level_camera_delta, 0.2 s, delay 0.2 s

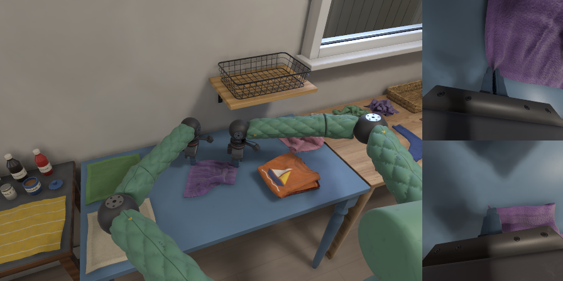R 110 918 929, 0 100 0, -14 0 -99, 0. L -97 918 950, 0 100 0, -13 0 -99, 4. Base. Camera 1714, -1 64 77, 100 1 0

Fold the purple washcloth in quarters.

R500498499500500500500 L500503499500500500498
